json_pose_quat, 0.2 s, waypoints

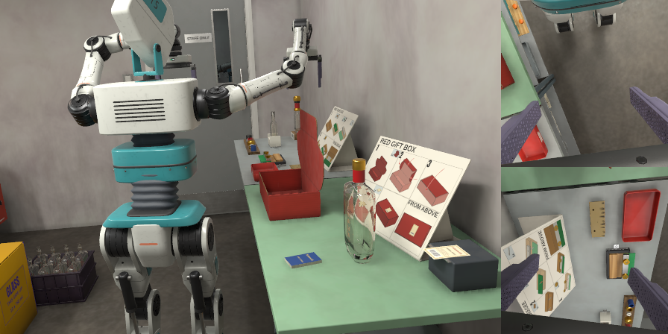R 541 -540 428, 34 -2 -94, 6 100 0, 128. L 303 -33 420, 0 0 -100, 0 100 0, 128. Base. Camera -1446 -503 565, 96 11 -24, 10 -99 -6
{"right": {"position": [0.541, -0.540, 0.428], "rotation": [0.173, 0.030, 0.984, -0.005], "gripper": 0.128}, "left": {"position": [0.303, -0.033, 0.420], "rotation": [0.000, 0.000, -1.000, 0.001], "gripper": 0.128}, "base": [0.000, 0.000, 0.000]}

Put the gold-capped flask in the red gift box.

{"right": {"position": [0.540, -0.541, 0.428], "rotation": [0.173, 0.030, 0.984, -0.004]}, "left": {"position": [0.303, -0.033, 0.421]}, "base": [-0.001, 0.000, -0.056]}
